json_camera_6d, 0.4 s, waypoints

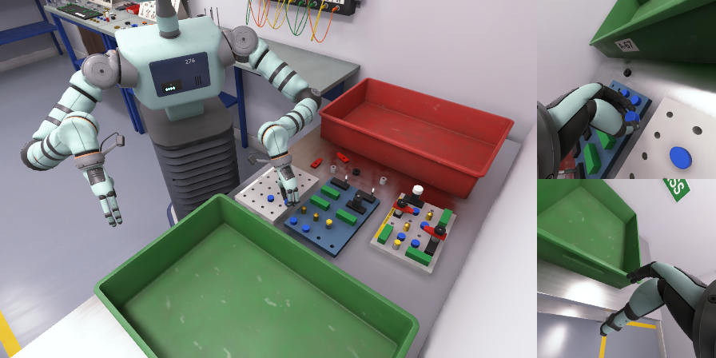R -386 72 818, 3 74 67, 41 60 -68, 81, tips 13 -10 103, 18 89 104, 3 90 105. L 59 67 999, 3 74 67, -52 -56 64, 15, tips 12 -25 104, 21 -52 105, 5 -54 105. Base. Camera 783, -3 -74 -67
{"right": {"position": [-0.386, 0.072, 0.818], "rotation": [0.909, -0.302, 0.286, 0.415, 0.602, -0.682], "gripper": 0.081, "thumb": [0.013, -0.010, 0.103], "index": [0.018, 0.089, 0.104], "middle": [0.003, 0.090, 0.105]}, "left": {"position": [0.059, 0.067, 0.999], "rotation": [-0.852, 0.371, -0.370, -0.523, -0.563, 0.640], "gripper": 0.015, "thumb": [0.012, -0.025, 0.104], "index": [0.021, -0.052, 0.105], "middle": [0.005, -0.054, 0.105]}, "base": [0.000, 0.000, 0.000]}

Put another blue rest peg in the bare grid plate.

{"right": {"position": [-0.384, 0.071, 0.818], "rotation": [0.909, -0.297, 0.293, 0.417, 0.603, -0.680], "gripper": 0.081, "thumb": [0.013, -0.010, 0.103], "index": [0.018, 0.089, 0.104], "middle": [0.003, 0.090, 0.105]}, "left": {"position": [0.061, 0.067, 1.000], "rotation": [-0.847, 0.371, -0.380, -0.530, -0.561, 0.636], "gripper": 0.000, "thumb": [0.014, -0.037, 0.101], "index": [0.019, -0.045, 0.103], "middle": [0.005, -0.049, 0.103]}, "base": [-0.039, 0.114, -0.141]}
